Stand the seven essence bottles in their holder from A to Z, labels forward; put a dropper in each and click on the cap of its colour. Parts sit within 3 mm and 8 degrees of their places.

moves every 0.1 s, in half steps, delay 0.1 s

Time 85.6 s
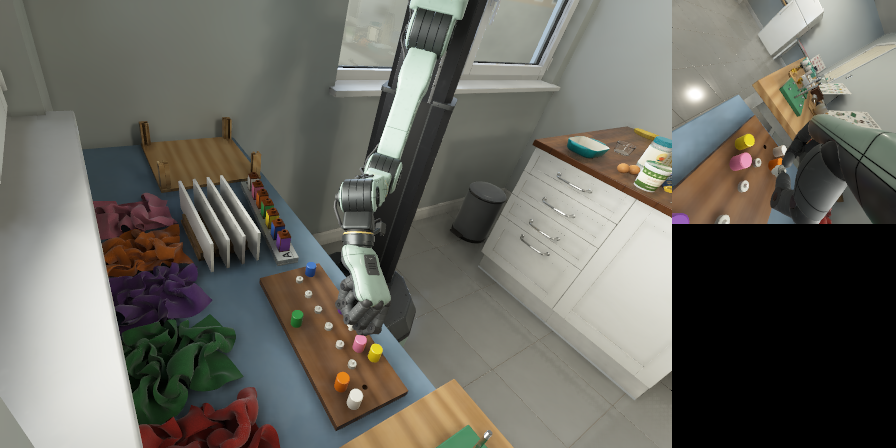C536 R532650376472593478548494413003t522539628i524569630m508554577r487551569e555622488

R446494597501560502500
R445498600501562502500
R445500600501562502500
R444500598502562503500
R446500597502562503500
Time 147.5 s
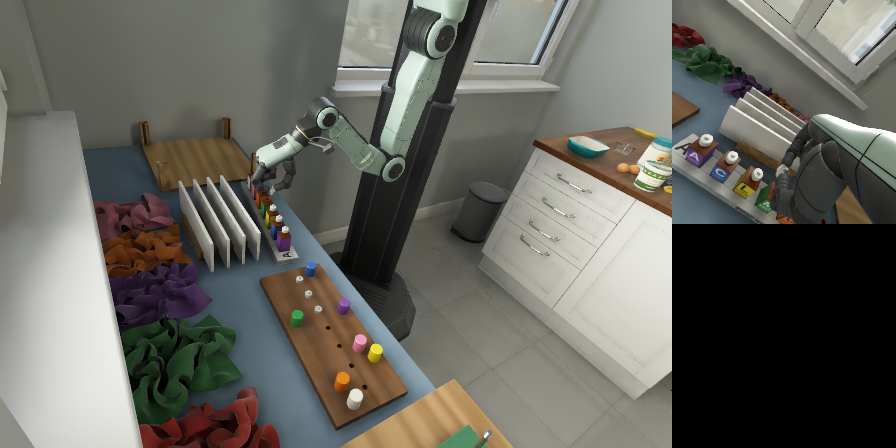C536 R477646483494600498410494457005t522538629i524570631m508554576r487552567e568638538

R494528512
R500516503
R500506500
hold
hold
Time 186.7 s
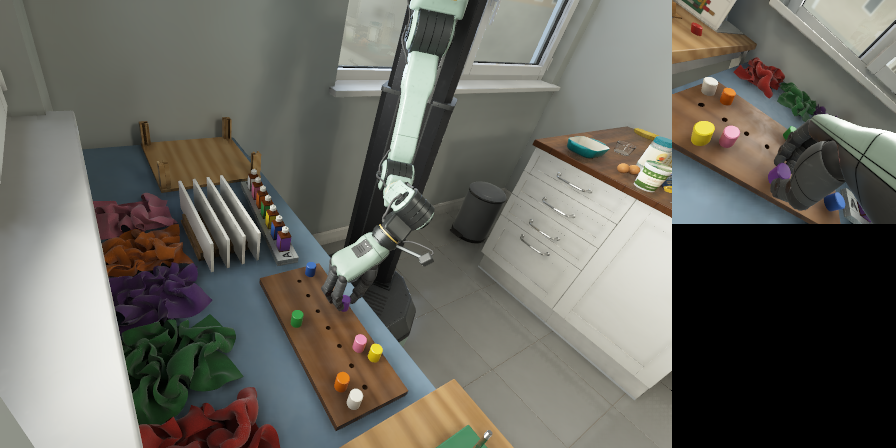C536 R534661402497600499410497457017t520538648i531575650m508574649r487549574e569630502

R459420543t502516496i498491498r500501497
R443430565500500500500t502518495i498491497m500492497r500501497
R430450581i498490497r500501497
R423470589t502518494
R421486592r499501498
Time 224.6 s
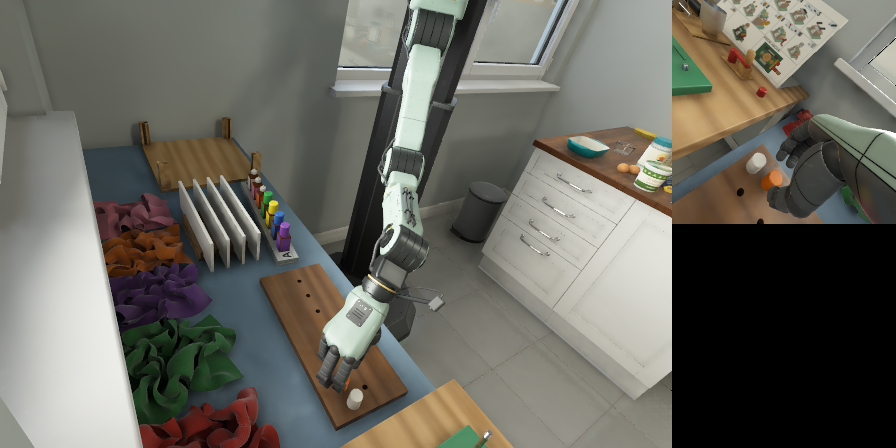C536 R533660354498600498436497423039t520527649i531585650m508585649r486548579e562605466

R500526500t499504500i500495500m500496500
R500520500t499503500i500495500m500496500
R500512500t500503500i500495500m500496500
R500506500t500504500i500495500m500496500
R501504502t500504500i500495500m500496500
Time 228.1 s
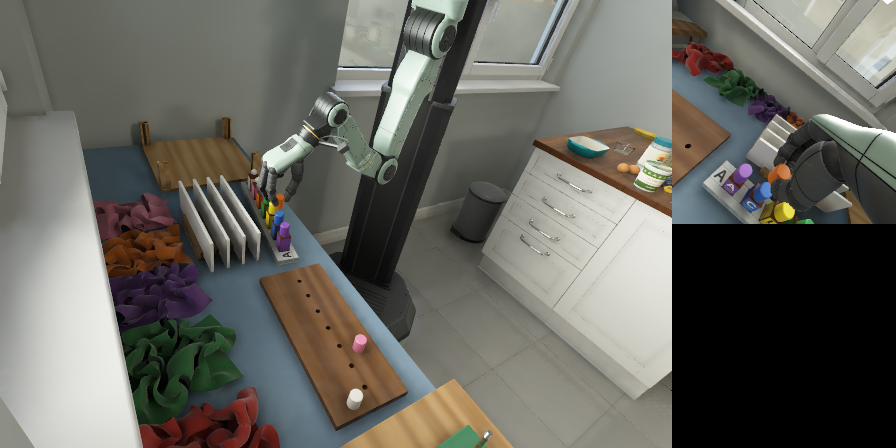C536 R485637465497600497415496448016t519537648i531573650m508572649r486551568e559636528

R448508617503510500500
R450512613503510500500
R454518601503510500500i498490496m499493497r500501499
R463526580501508502500
R479534547
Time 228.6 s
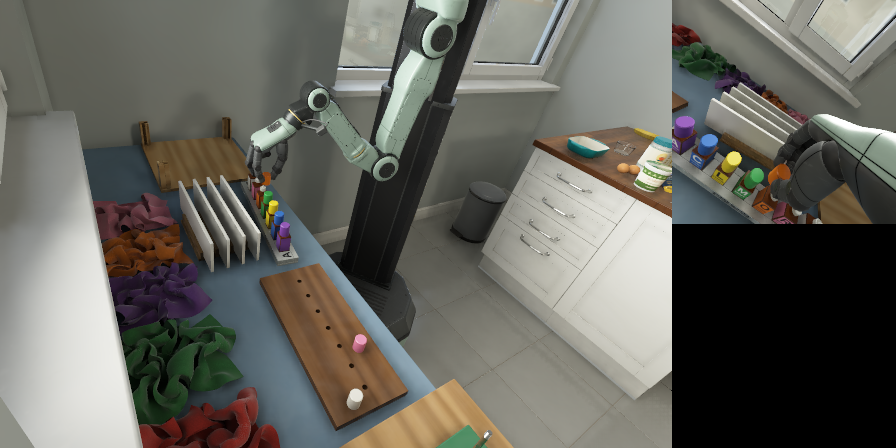C536 R472640495497600498410496456016t519537648i531573650m508572649r486551568e562637536

R493534517503502500500
R500524503
R500512500t502513496i499492497m500496498
Rt501511497i499492498m500496499
hold
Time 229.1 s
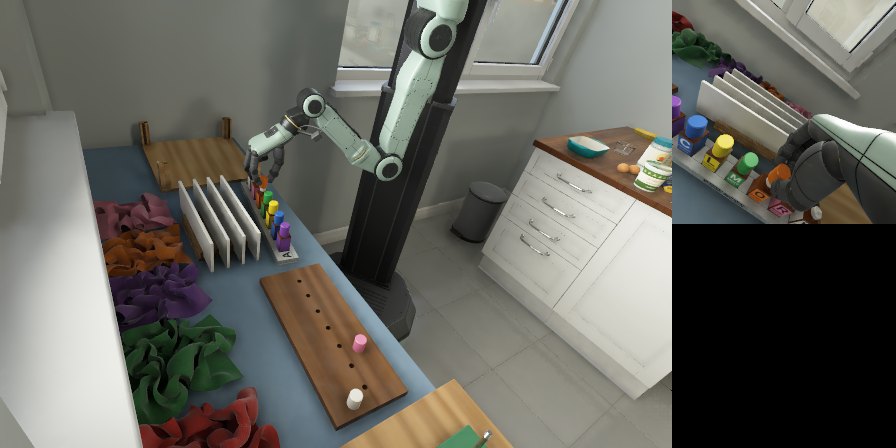C536 R470647499497600499410497457017t519537648i531573650m508572649r486552567e566637538

hold
hold
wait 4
R503500500498500501500t503516495i498490496m500493497
R503504500496500501500t503519494i498488495m500492496
R504508502496500501500t503521494i498487495m500491496
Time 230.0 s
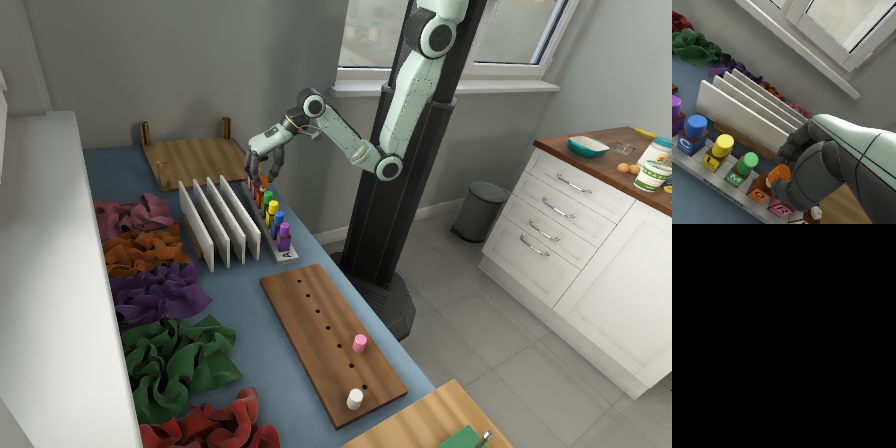C536 R470647499496600499410496457017t519537648i531572650m508572650r486552567e566638538

R501510502
R500510500i497488496
R500510500
R500512500
R500512500
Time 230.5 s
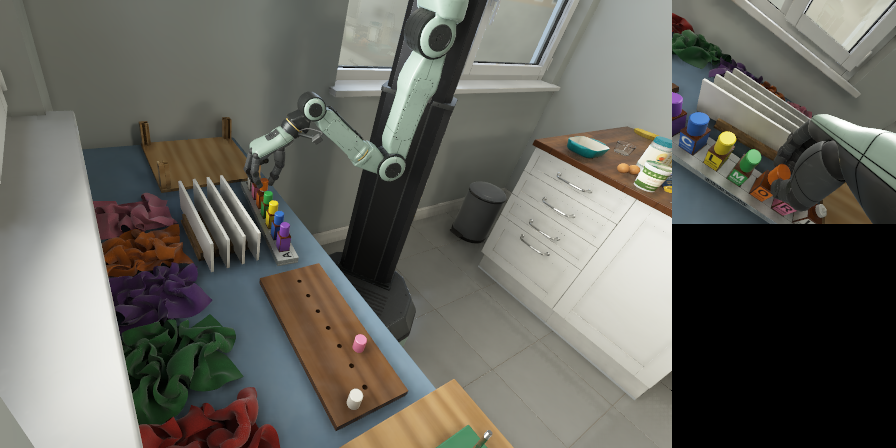C536 R471649499496600497410495457016t519537648i531572650m508572649r486552567e569638539

R500512500
R500510500
R500510500
R500512500
R501512502t504522493i498486496
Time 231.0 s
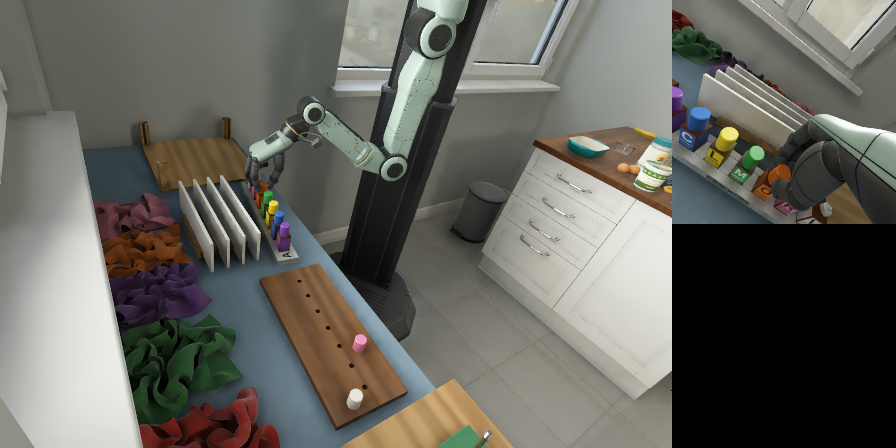C536 R470652499496600497410495457016t519537648i530572650m508572649r486552567e570638540

R503516500t504525492i498485495m499490496
R502520499t504528490i497483494m499488495
R500524500t505529489
R500528500
R499500498500500500500t504529489i498485494m499487494
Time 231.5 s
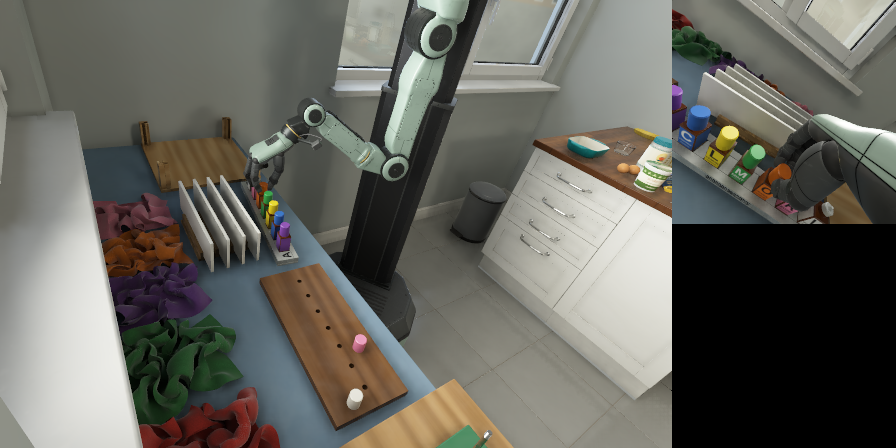C536 R470653499495600496410494457015t519537648i530572650m508572649r486552567e571638540

R500498500
hold
hold
hold
hold
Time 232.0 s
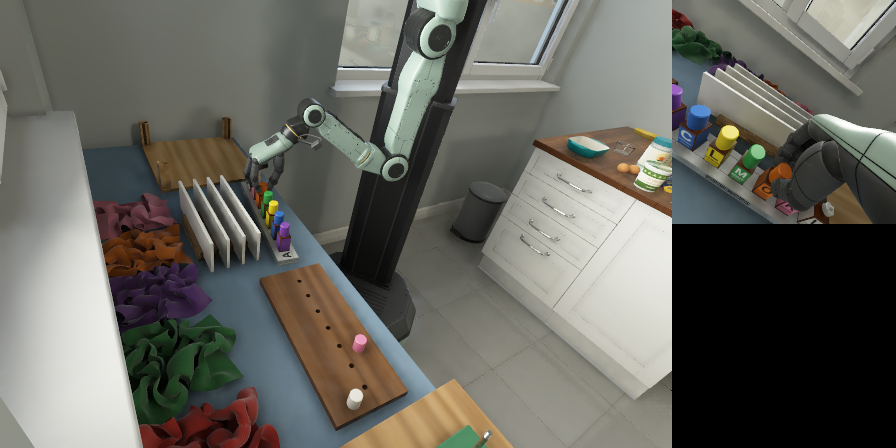C536 R470653499495600496410494457015t519538648i531572650m508572649r486552567e571638540

R502500499502500499500t502524492i498488496m500489495
Rt501509498i499495499m500496499
Rt500499500i500501500m499500500
Rm500501500
R500498500i500501500
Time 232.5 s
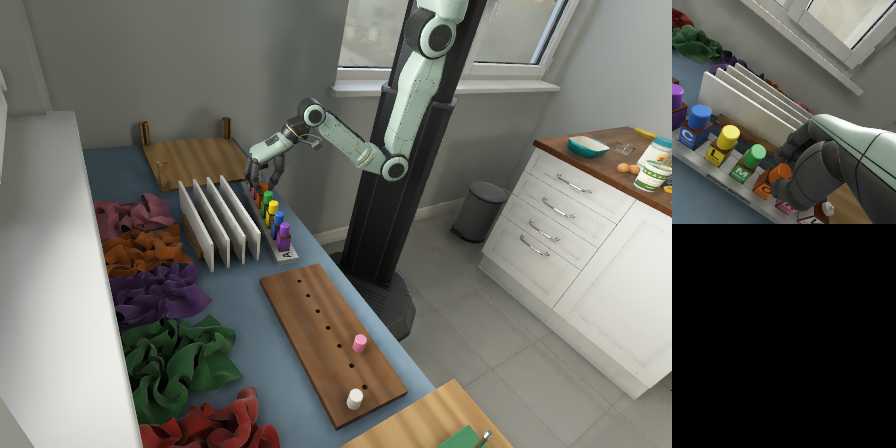C536 R471653499496600497410495457017t519536648i531573650m508572650r486552567e571638540

Rt500500499i500501500m500501500
Rt500498500i500502500m500503500
R500496500t500494500i499508500m500508500r500499503
R500492500t500491501i499511500m500511500r500497507
R500488500t500493500r500497508
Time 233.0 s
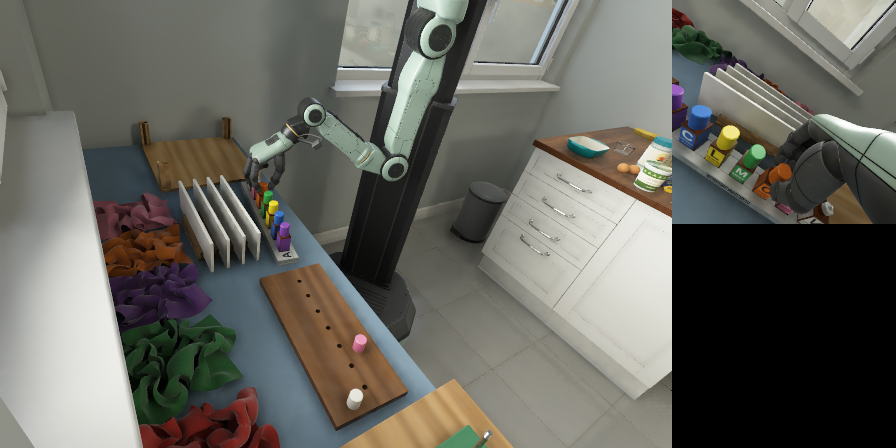C536 R471653499496600497410495457025t519533648i531577650m508577649r486551568e571638540

R502472499m500505500r500498508
R506460491r500500505
R524468458r500500504
R545482425
R556490409500500497500
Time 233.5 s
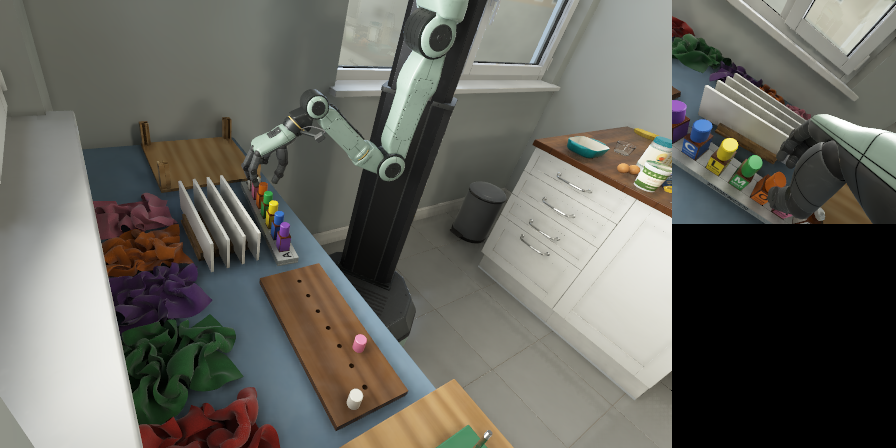C536 R473645495495600497410494457040t519526648i530586650m508586650r486548578e568638539

R558494408
R555498408
R555498408
R558498405
R560500401
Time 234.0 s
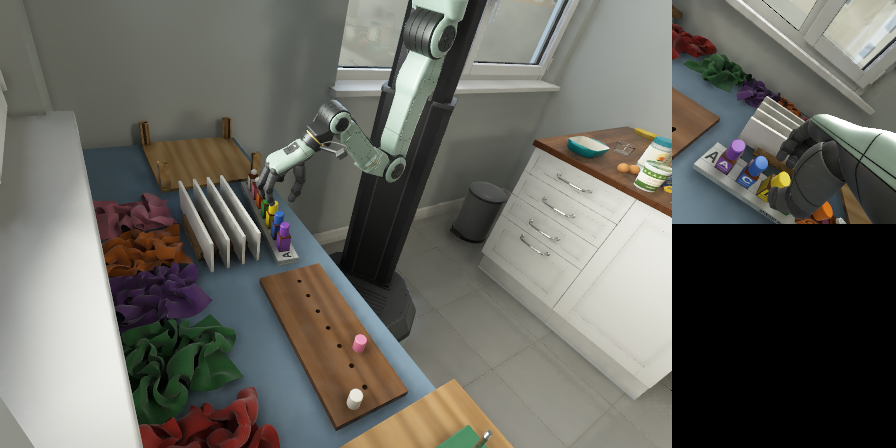C536 R488644470496600497410495457041t519526648i530586650m508586650r486548580e567637536

R562500397500500497500
R564500393
R567500390
R568500388
R569500386
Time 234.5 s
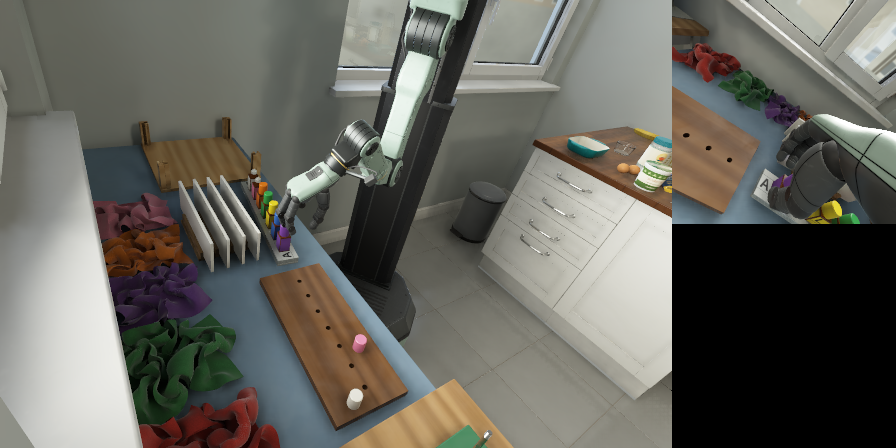C536 R505644441497600498409496458041t519526648i530586650m508586650r486548580e564636523

R569500386
R569500386
R568502388
R568506388500500497500
R568512388
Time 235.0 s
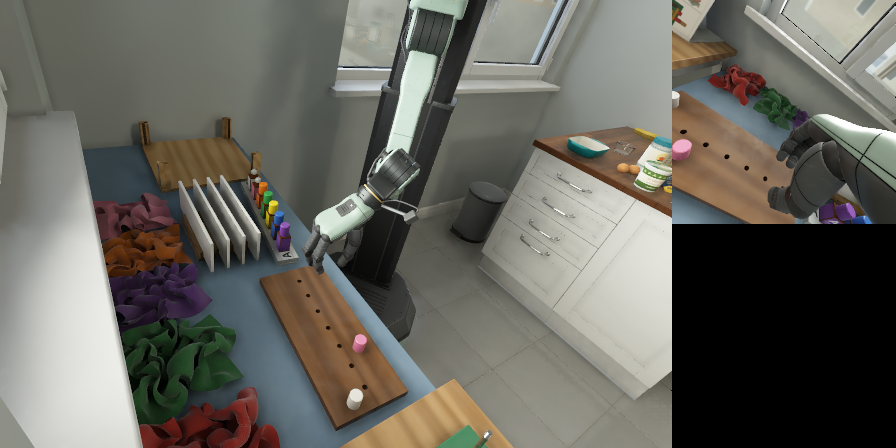C536 R524644409497600499409497458041t519526648i530586650m508586650r486548580e565630501

R567518390
R561532399
R551542415
R531546446
R513544476
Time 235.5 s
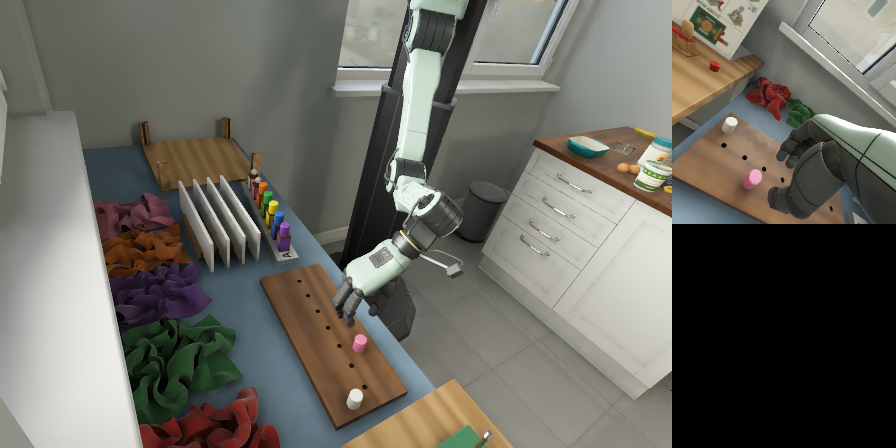C536 R541651381498600500409498458041t519526648i530586650m508586650r486548580e571618480

R503530493
R497512500
hold
hold
hold
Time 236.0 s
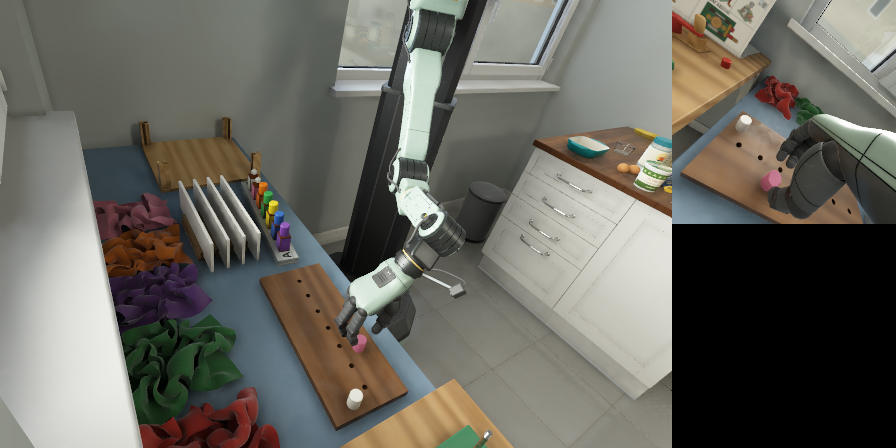C536 R543658377498600499409498458041t519526648i530586650m508586650r486548580e571617479

hold
R498510501t500502501i500496500m501498501
R498522501501498502500t500504501i500494500m501496501
R498528501t500504500m500495500
R500528500t500506500i500494500m500494500
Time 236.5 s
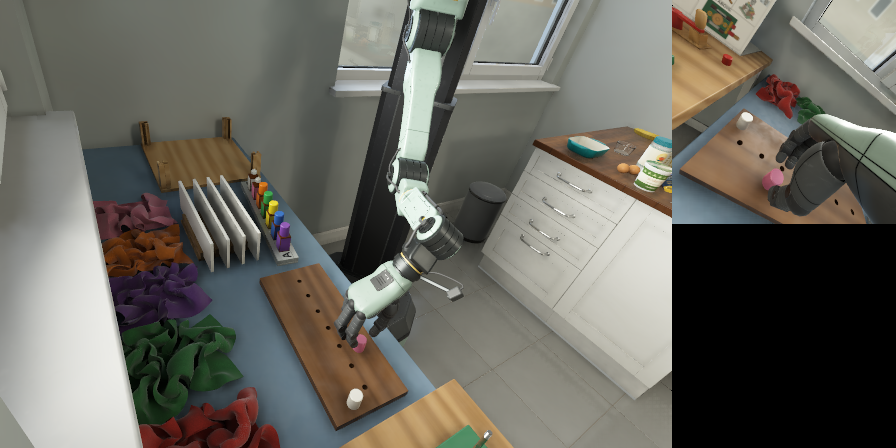C536 R543661377498600499410498457035t519529649i530581650m509583650r486548580e571618480

R500522500t500505500i500494500m500494500
R501514502t500505500i500494500m500494500
R501508502t500505500i500494500m500494500
R500504500t500505500i500494500m500494500
Rt500501499i500498499m500499499
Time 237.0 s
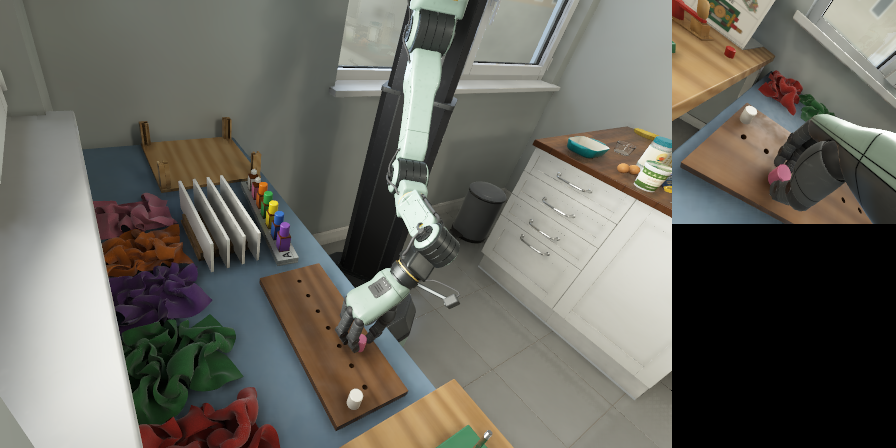C536 R543665377498600499410498457020t519535649i531574651m508574651r486548580e571618480

Rt501508498i500496498m500497498r500500499
Rt502515495i499494497m499494496r500500496
Rt502520494i498491497m499491496
R500496500r500500496
R498478501r500500497
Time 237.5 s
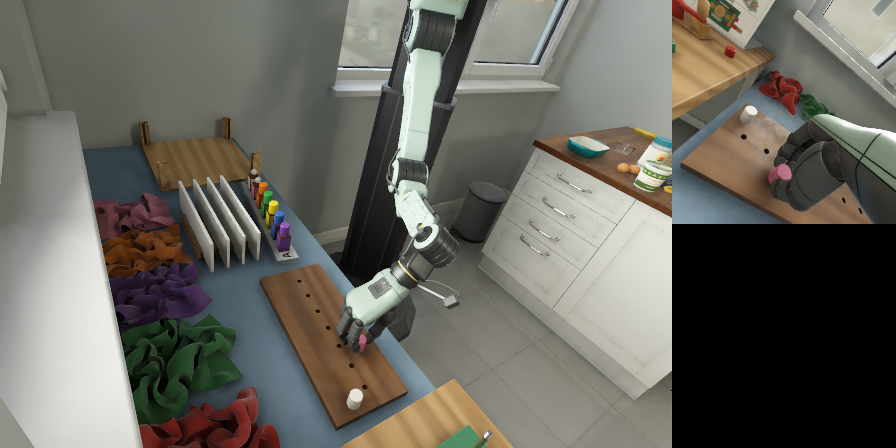C536 R543665377498600499410498457017t520537648i531573650m508573649r486548576e571618480

R498456504i499490497r500500497
R490430517r500501497
R480414534r500501497
R464418557
R452432578r500501497
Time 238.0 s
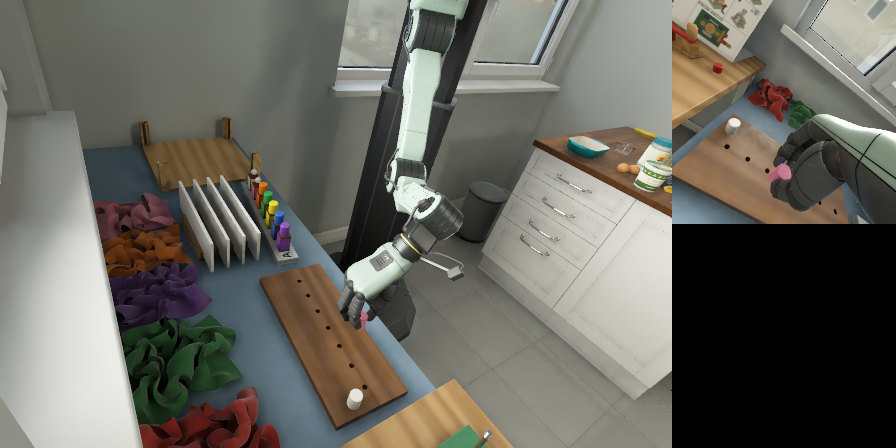C536 R540649383498600499410497457016t520537648i531572650m508573649r486549571e570619482

R444450594
R438464603
R434478608m500492497r500502498
R435486609
R433494610
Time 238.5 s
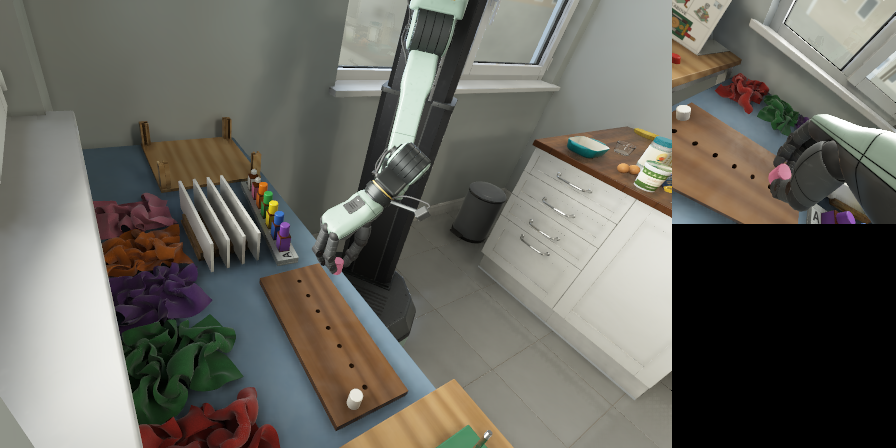C536 R524638410498600498410497457016t520537648i531572650m508573649r486551568e565628496

R433498610
R433500610
R433500610
R433502610
R434502608501502502500
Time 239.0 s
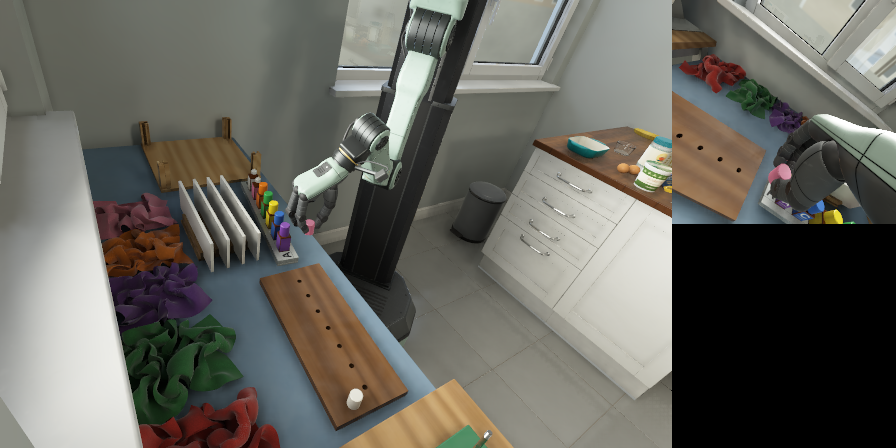C536 R506637440498600498410497457017t520537648i531572650m508573649r486552567e562634516

R436500607
R437500605
R439500601
R441500597
R444502594
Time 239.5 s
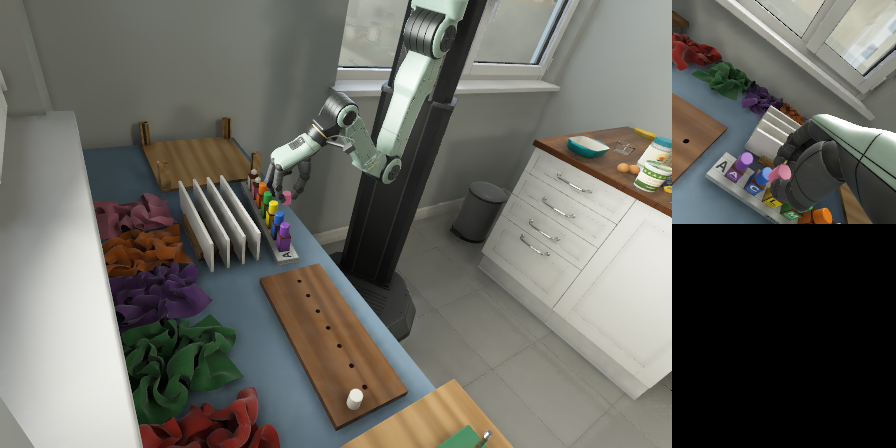C536 R489637469498600498410497457017t520537648i531572650m508573649r486552567e563637531

R444504594
R444502594
R444504594
R444508594
R446514590
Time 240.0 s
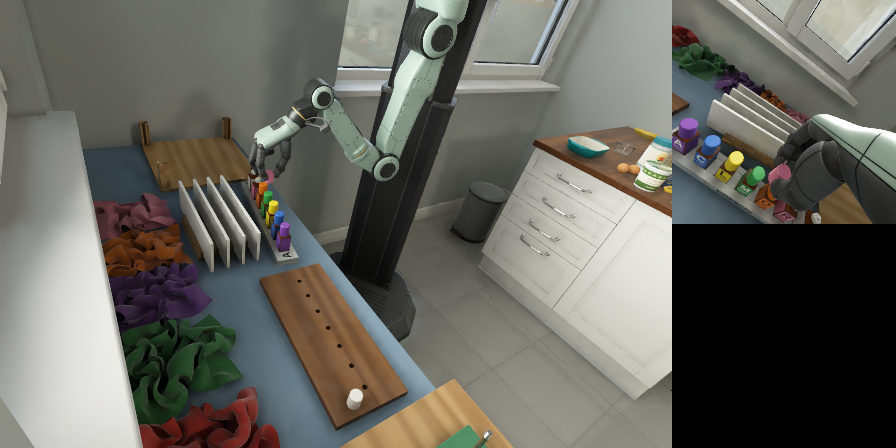C536 R474638495498600498410497457017t520537648i531572650m508573649r486552567e562637536

R450522582
R468530552
R488534521
R498528504
R500516500
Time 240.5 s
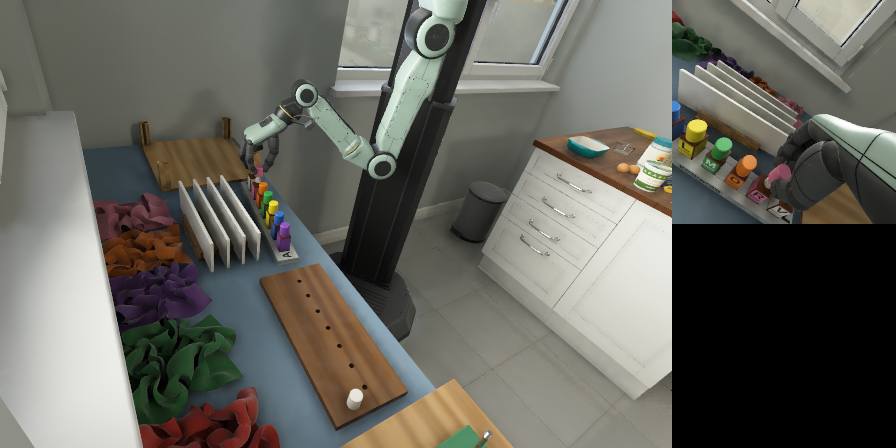C536 R465645510498600499410497457017t520537648i531572650m508573649r486552567e561637539

hold
hold
hold
hold
R502502499t501525491i497486495m500489495
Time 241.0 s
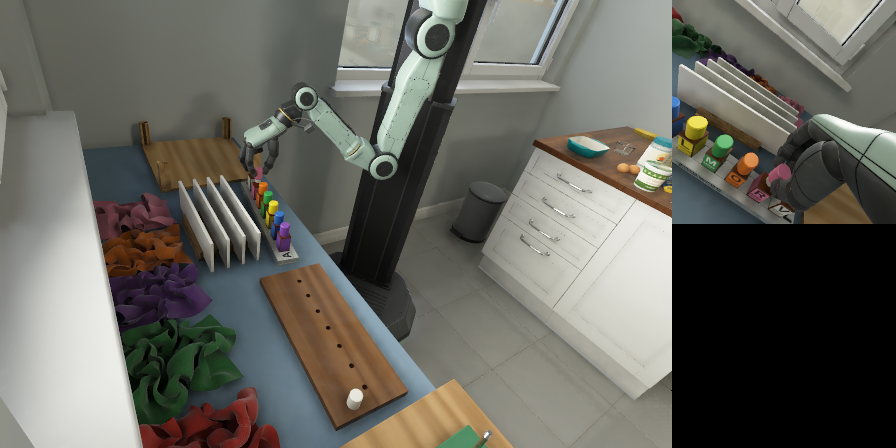C536 R465646510497600499410497457017t520537648i531572650m508573649r486552567e563637539

R503506500t502528490i497485495m499487495
R501508502498500501500t502529490
R501510502
R501510502i497484494m500487494
R500510500
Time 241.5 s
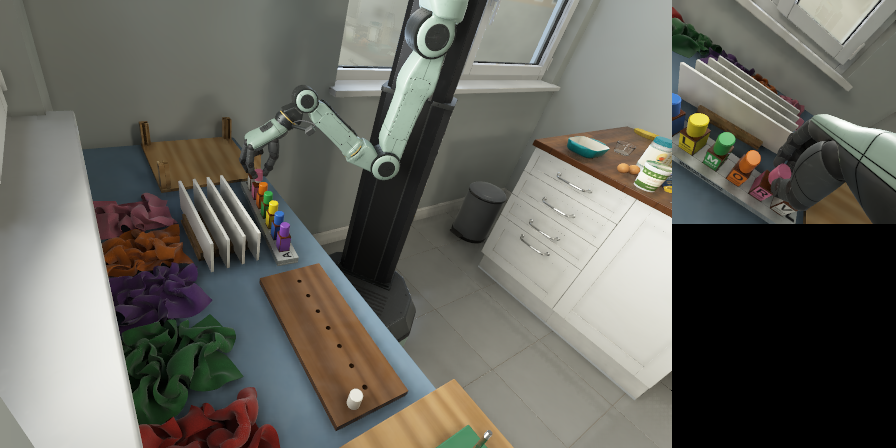C536 R465649511497600498410496457015t519538648i531572650m507573650r486552567e564637539

R499512498
R500512500
R500510500
R502510499
R502512499
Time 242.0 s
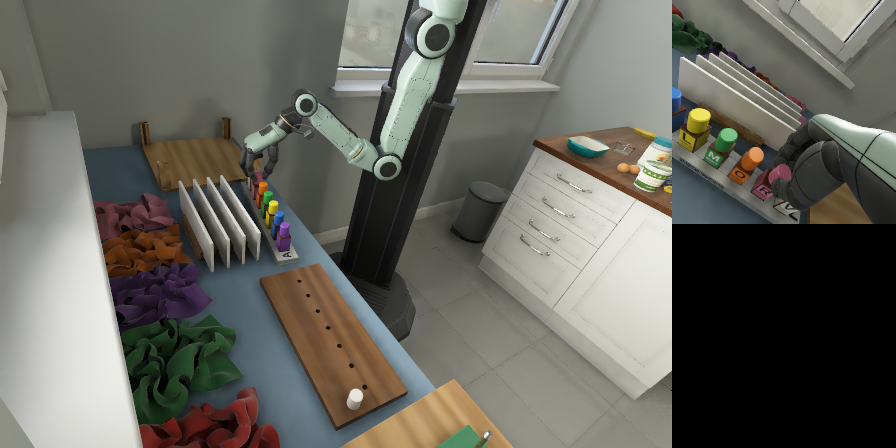C536 R465651510497600498410496457016t519538648i530572650m508573650r486552567e566638539

R500512500
R500514500
R500518500
R500522500
R500526500
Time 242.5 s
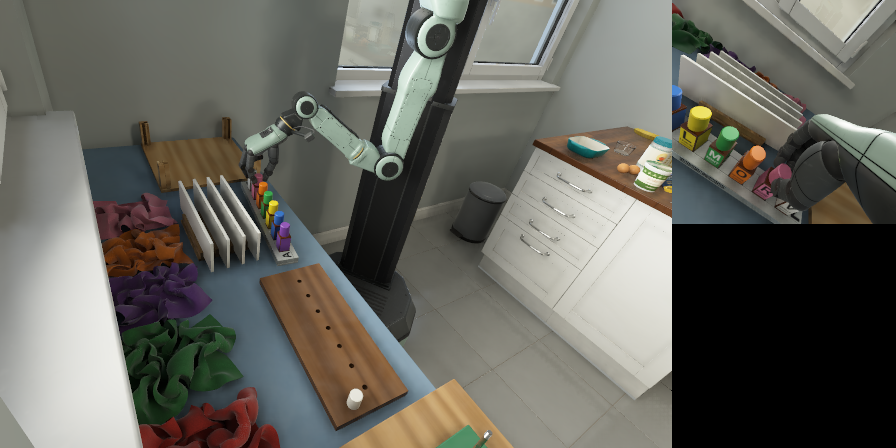C536 R465653510496600498410495457015t519538648i530572650m508573649r486552567e567637539

R499502498500500500500t504529489i498485494m499486494
R500500500
hold
hold
hold
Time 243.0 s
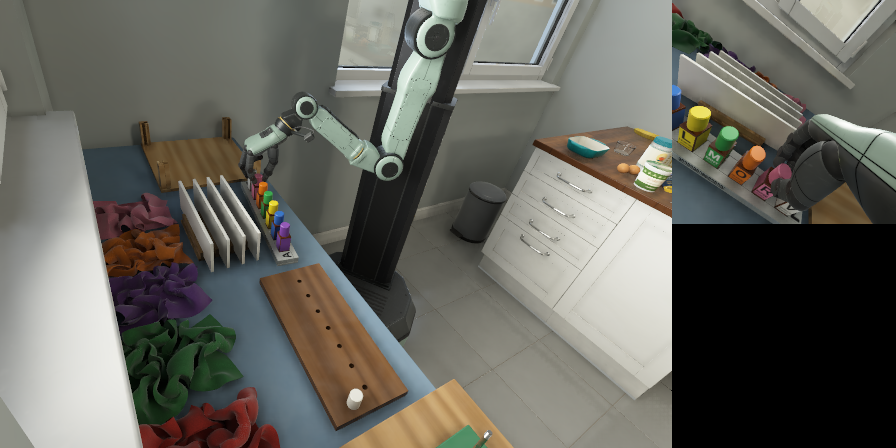C536 R465653510496600498410495457015t519538648i531571650m508572649r486552567e567638539

hold
R500502500500500497500t503526491i497487496m500488495
R501504502t501512497i499494498m500494498
Rt500499500i501500500m499500500
R502502499i500501500m499500500
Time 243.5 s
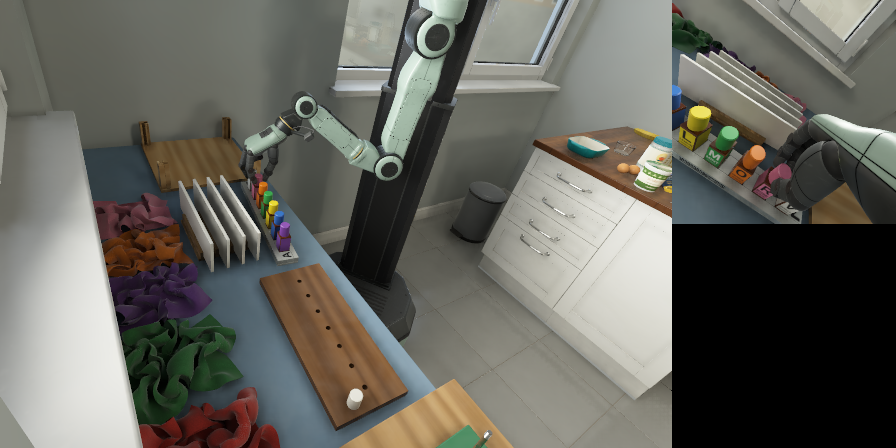C536 R465653510496600498410496457016t519537649i531572650m508573649r486552567e567638539

Rm500501500
R500500500t500500499i499501500
R500498500t500499500i500502500m500502500
R500496500t500495500i500507500m500506500r500499502
R500492500t500491500i500511499m500511500r500498506
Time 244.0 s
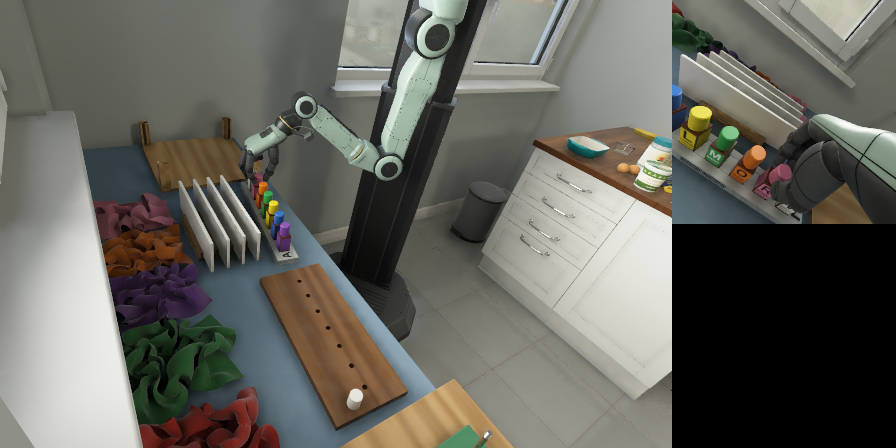C536 R465653510497600498410496457022t519535648i531575650m507575650r486552567e567638539

R500488500i499510500m501510500
R502474499m501506500r500499506
R505460489t501499500r500499506
R519466455500496500500r500499506
R537480417502492499500r500499504
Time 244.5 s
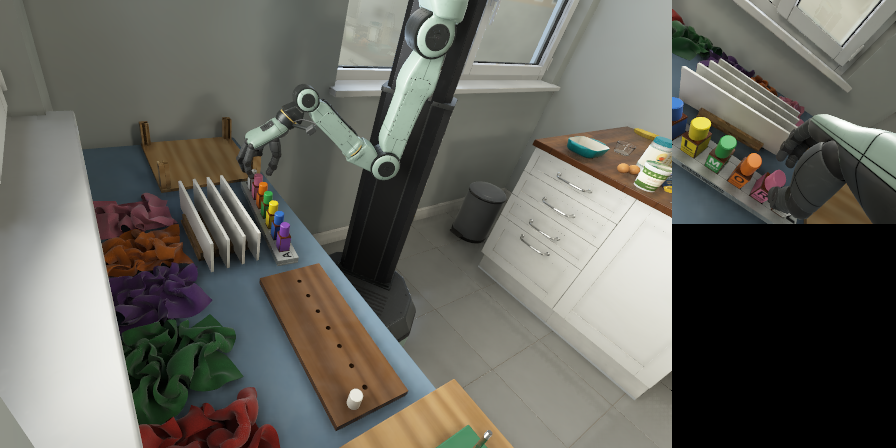C536 R466646508496600498410496457041t519526648i530586650m508586650r486549577e564637539

R548492398502490499500
R551494388499490498500
R553496387499488498500
R553498387499488498500
R551500385497490500500
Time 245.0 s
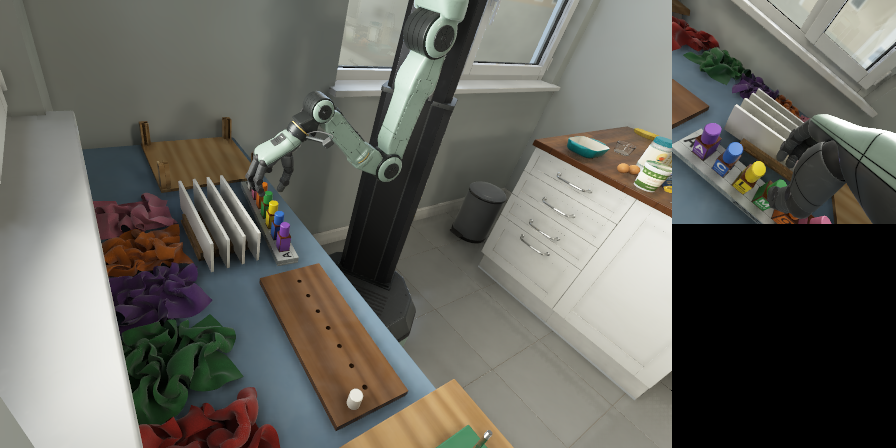C536 R479644479497600499414497449040t520526648i530586650m508586650r486549579e564637536

R554500382497490500500
R555500380499488498500
R554500382499488498500
R554500382497488500500
R555500380497488500500
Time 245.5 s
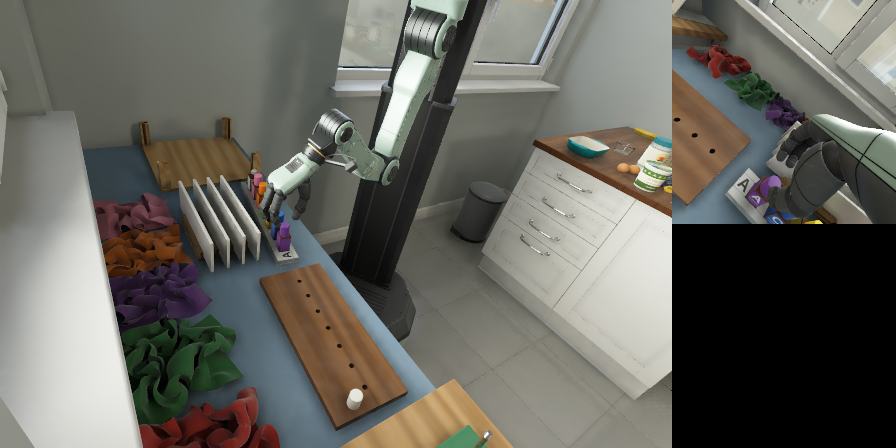C536 R494644447498600499420497440040t520527648i530586650m508586650r486549579e561636526

R555500380499488498500
R554500382499488498500
R554500382499488498500
R554500382497488500500
R554500382497490500500
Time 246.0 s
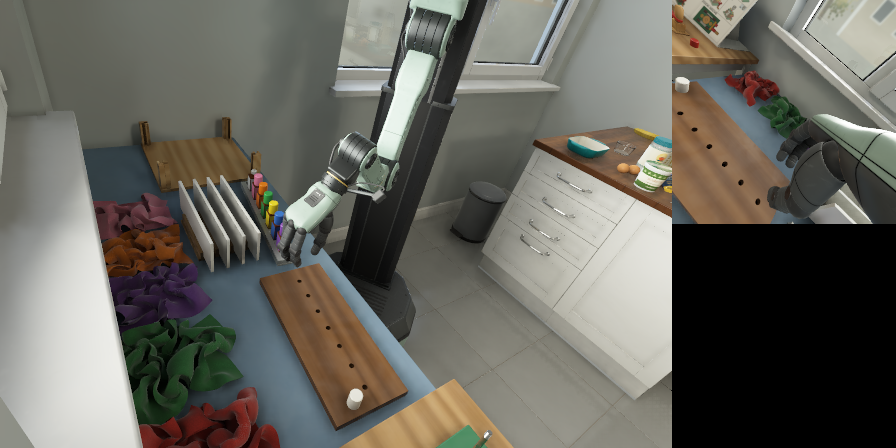C536 R509644414498600499427498432040t520527648i530586650m508586650r486549579e558631508

R554500382499490498500
R552500380497488500500
R552500380497488500500
R554504382497488500500
R552506383497488500500
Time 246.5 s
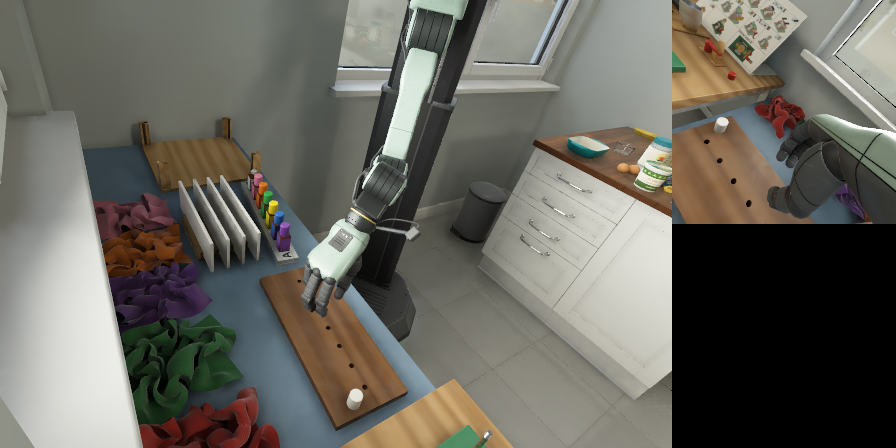C536 R523644381499600499434499425040t520527648i530586650m508586650r486549579e559621486

R547512393497490500500
R540516408497492500500
R534520417497492500500
R530526428497494500500
R525534438497494500500
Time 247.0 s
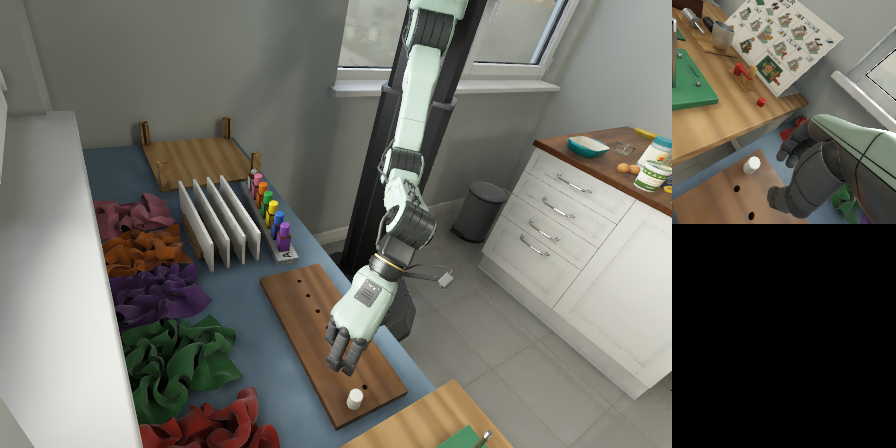C536 R536649354499600500441499419040t520527648i530586650m508586650r486549579e562606467

R516542457
R508544477
R500532493
hold
R496502501
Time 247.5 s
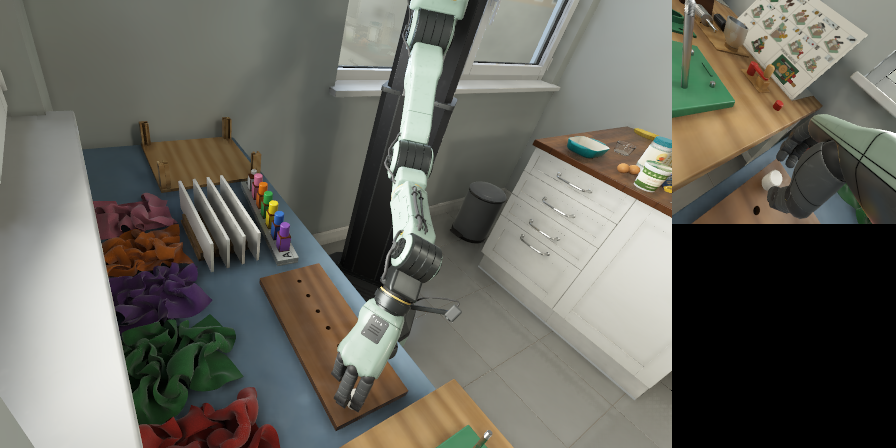C536 R539658346500600499443499418040t520527648i530586650m508586650r486549579e563597459

hold
hold
hold
R498510501498498501500t500501500i500498500m500498500
R498520501t500504500i500495500m500496500
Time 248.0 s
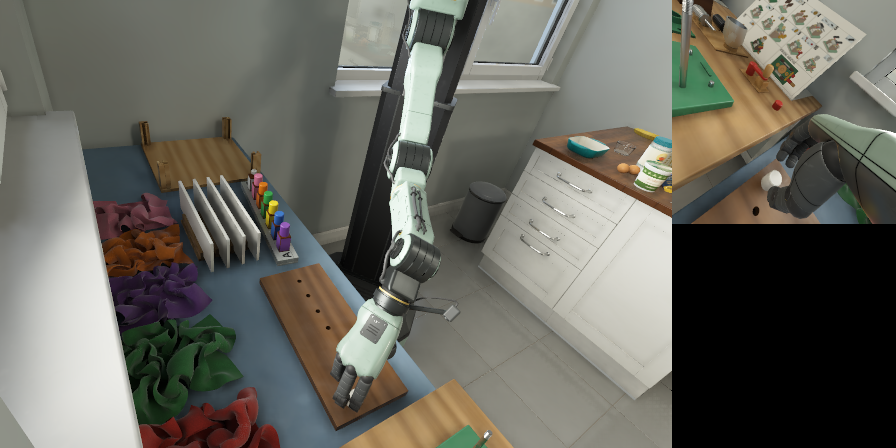C536 R539658345499600498443498418040t520527648i530586650m508586650r486549579e563597459

R500528500498500501500m500496500
R499526498t500504500i500495500m500496500
R500520500498500501500t500503500i500495500m500496500
R500512500t500503500i500495500m500496500
R500508500t500503500i500495500m500496500
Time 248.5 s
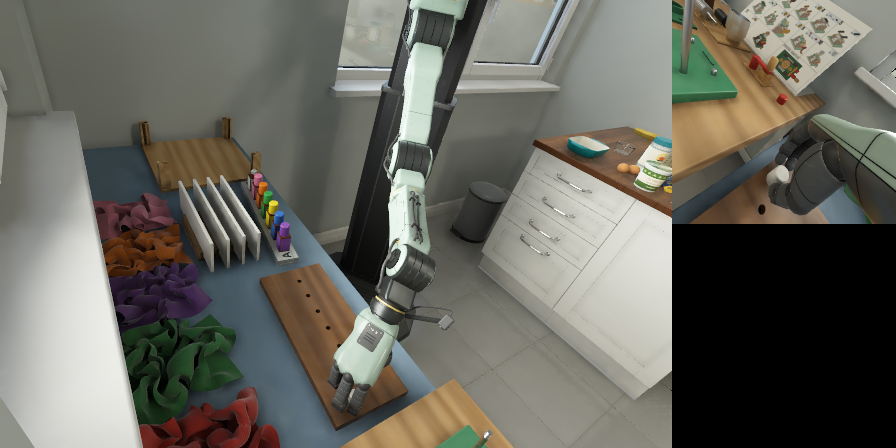C536 R539665345498600497443497418028t520532648i530578650m508580650r486549579e563598459

Rt500503500i500495500m500496500
R500500500t500503500i500495500m500496500
Rt499500500i500494500m500496500
Rt500499500i500500499m500495500
Ri500501499m500495500
